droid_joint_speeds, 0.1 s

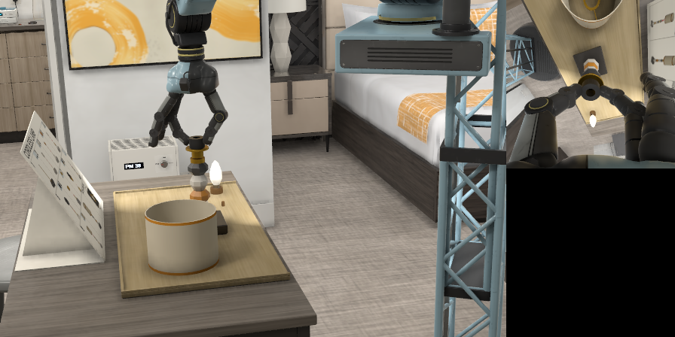R joints -71 62 -61 129 -98 -51 123, 515 174 239, -1 -1 -100, 99 16 -1, 27, tips 0 -26 176, 30 94 176, 0 24 178, -30 97 176. Torso joints 768. Camera -217 1822 683, 33 -90 -28, -94 -33 -3

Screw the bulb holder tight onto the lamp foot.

[0.00, 0.00, 0.00, 0.00, 0.00, 0.00, 0.00, 0.85, 0.000, -0.111, 0.030, 0.000, 0.000, 0.000, 0.000, 0.156, 0.051, 0.000, 0.000, 0.000, 0.000]
